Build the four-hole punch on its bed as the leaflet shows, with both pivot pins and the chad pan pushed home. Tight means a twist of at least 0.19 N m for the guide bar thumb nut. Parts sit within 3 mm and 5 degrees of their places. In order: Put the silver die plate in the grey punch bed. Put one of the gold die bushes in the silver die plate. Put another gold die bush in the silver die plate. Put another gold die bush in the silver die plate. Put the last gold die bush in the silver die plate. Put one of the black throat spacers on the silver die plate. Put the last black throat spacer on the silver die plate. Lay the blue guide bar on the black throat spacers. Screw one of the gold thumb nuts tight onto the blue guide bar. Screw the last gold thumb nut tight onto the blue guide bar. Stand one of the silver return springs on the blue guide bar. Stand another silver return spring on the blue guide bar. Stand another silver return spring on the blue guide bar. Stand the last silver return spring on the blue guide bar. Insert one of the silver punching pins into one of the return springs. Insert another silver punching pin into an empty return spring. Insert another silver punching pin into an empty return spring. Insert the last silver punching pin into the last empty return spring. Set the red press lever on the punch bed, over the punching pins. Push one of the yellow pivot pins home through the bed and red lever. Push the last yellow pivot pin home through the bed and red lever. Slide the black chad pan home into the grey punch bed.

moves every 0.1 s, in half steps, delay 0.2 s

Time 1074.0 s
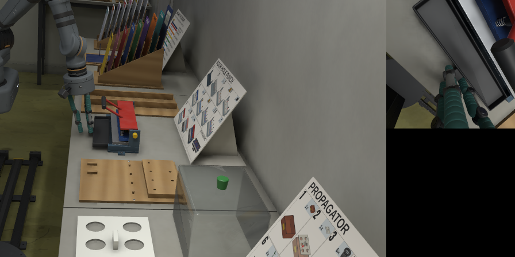C521 R426684703518598504595481527029e384560707

R508500501500500500500
R508498501
R510498501
R510500501
R510500501500498498500
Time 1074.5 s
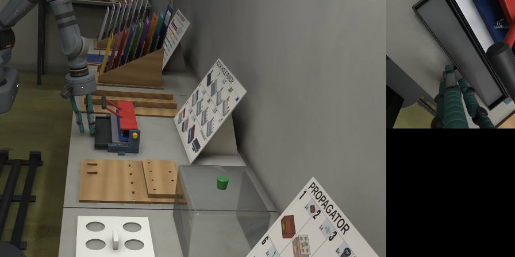C521 R428684703518598505594482527029e385560707

R506500500502500496500
R504500500502500496500
R506498500500500496500
R508498503500500496500
R506500502500500494500
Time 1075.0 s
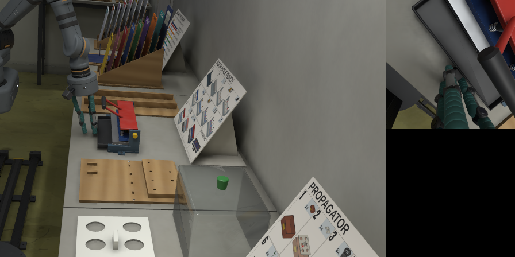C521 R430684703520598506594480528029e385561707

R504500500
R506498500500500496500
R508498501500500496500
R506498500500500496500
R506498500500500494500
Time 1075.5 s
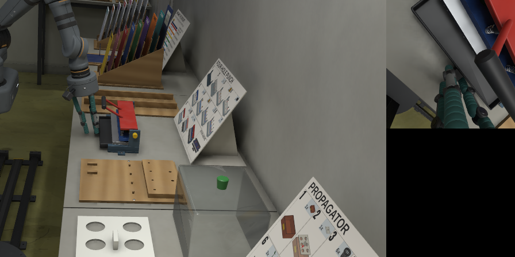C521 R431684703523597506593476528029e384562707

R508498501
R508498501500500496500
R508500501502500494500
R506500500502500494504
R504498500
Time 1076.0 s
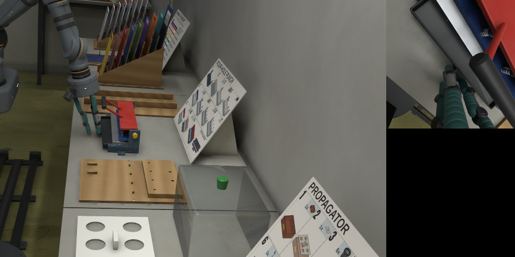C521 R433684703526596507592473527029e381564706

R506498500500500496490
R508500503
R506498500500500496500
R506498502500500494500
R506498502
